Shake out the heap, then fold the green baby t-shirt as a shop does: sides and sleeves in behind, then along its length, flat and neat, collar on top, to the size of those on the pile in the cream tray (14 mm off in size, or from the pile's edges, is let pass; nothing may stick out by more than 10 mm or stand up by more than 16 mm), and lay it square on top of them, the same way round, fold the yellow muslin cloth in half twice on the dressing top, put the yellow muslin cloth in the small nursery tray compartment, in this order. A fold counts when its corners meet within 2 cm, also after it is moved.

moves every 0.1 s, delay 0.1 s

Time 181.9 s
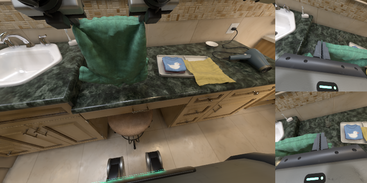C550 R505517345483553583598500520003e585501301 L453517335483553583598500519003e396487262 E492550

R506476490503502500500 L505476493502502500500e501491492
R505481492 L504481495502502501500e501493494
R503490496501501500500 L502490497
L501497499
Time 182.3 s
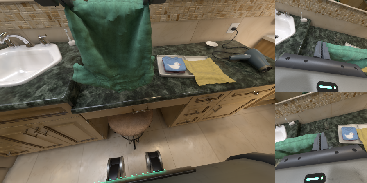C550 R507508341485550585598500518003e586497299 L455508333485550585599501516003e396484259 E492550

R500500501
hold
hold
hold
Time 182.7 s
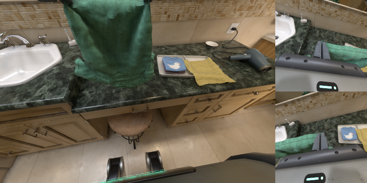C550 R508508341485550585598500517003e586497299 L455507333485550585599501516003e396484259 E492550

hold
hold
hold
hold
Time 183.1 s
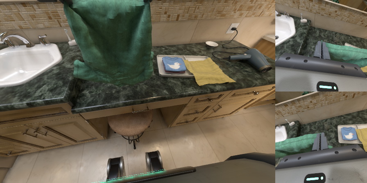C550 R508508341485550585598500517003e586497299 L455508333485550585599501516003e396484259 E492550

hold
hold
hold
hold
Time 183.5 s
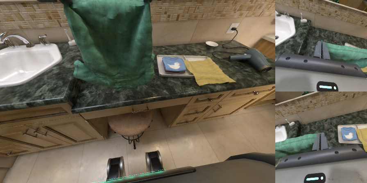C550 R508508341485550585598500517003e586497299 L455508333485550585599501517003e396484259 E492550

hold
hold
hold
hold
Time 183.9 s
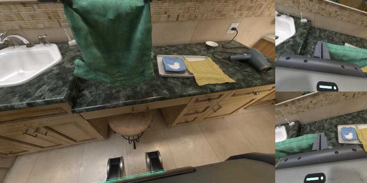C550 R508508341485550585598500517003e586497299 L455508333485550585599501517003e396484259 E492550

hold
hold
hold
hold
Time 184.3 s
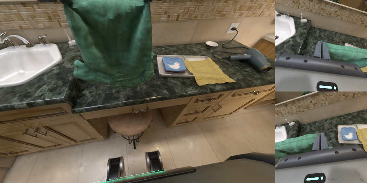C550 R508508341485550585598500517003e586497299 L455508333485550585599501517003e396484259 E492550

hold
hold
R500473500503500501500 L500473500503500500500
R499447500505500501500 L500447500505500501500
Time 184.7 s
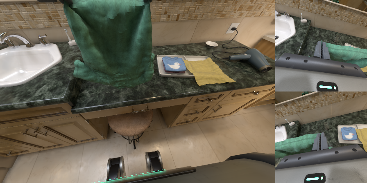C550 R508507341485550585598500517003e586495298 L455507333485550585599501517003e397483258 E492550

R499434498506500501500e491473489 L501435499506500501500
R499449499503500500500e491478490 L501450500
R500521501489500498500e497503503 L501520501489500498500e502502504
R500589501477500496500e503529516 L500587501477500496500e493520517
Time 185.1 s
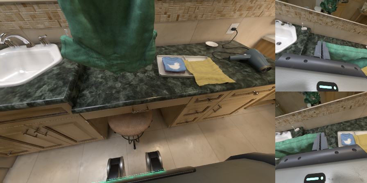C550 R507485341484546587598500518003e582489296 L456485333485546588599500517003e400479257 E492550

R500580503481501496500 L499580503481500497500e492519515
R500522500494500499500 L499523500494500499500
R500444497513500502500 L500444497512500502500
R501407499523500504500 L501407499522500504500
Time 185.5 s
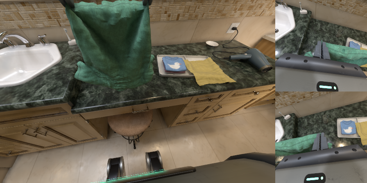C550 R507506342486562578598500517003e583493298 L455506333487562578599500517003e399482259 E492550

R500479498505500501500 L501479498505500501500e502494495
R500571500483500497500e505523511 L500571500484500498500e493516512
R500579504482500497500 L498578504482500497500e492519514
R500526506495500499500 L498526505495500499500
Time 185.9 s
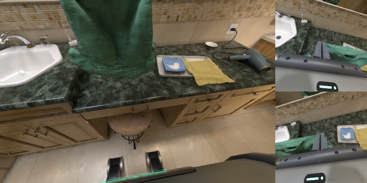C550 R507507342487562577598500517003e584496299 L456507333486562577599501517003e398484261 E492550

R497469525519500503500 L497469525519500503500
R494443542533500506500 L495443542534500506500
R500466498512501502500 L500466498512500502500e501492490
R509502435482500497500e501481488 L509502435482500497500e497486477
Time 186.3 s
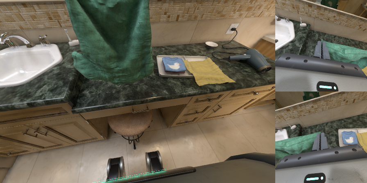C550 R506496352484540590599500517003e583494298 L454496343484540590599500517003e399483260 E492550

R512514417473500495500 L511514417473500496500e497487478
R508510454483500496500 L506511453482500498500
R499503508500501499500 L498503508499500500500
R491493558519501504500 L492493559520500503500
